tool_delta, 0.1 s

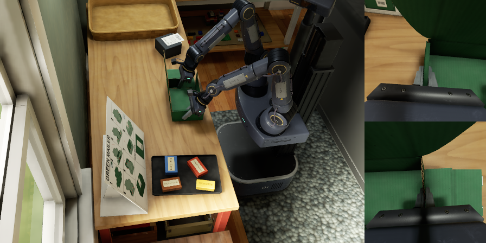R 73 1394 1446, -31 95 -6, -17 1 98, 2. L 100 1375 1216, -57 82 -8, -13 0 99, 9. Base. Camera 2152, 5 76 65, 100 -6 0

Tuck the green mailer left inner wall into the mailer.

R497500505499497499512 L494500511500500499498 B500500500
